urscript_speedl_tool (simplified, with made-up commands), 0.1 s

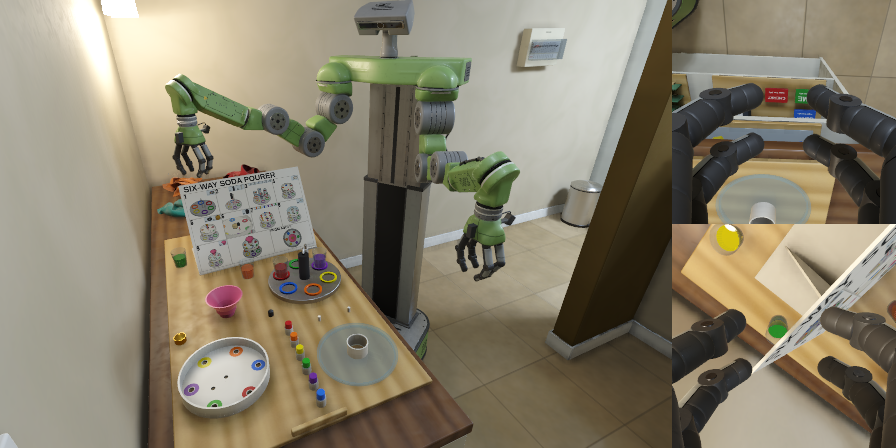R -473 402 1168, -3 100 -2, 92 2 -38, 45, tips 18 -31 147, 18 31 146, -18 31 147, -18 -31 147. L 344 526 760, 0 100 0, 42 0 -91, 26, tips 19 21 146, 18 -21 146, -18 -21 146, -18 22 146. Base. Camera 719, -1 46 89, 100 1 0

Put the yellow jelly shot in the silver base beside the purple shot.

right: speedl(in_tool([0.082, -0.152, 0.130, -0.02, 0.04, -0.22]), a=5)
right: rq_move(163)
right: set_thumb([0.000, 0.000, 0.000])
right: set_index([0.000, 0.000, 0.000])
right: set_middle([0.000, 0.000, 0.000])
right: set_ring([0.000, 0.000, 0.000])
left: speedl(in_tool([0.000, 0.000, 0.000, 0.00, 0.00, 0.00]), a=5)
left: rq_move(202)
left: set_thumb([0.000, 0.000, 0.000])
left: set_index([0.000, 0.000, 0.000])
left: set_middle([0.000, 0.000, 0.000])
left: set_ring([0.000, 0.000, 0.000])
set_base([0.000, 0.000, 0.00])
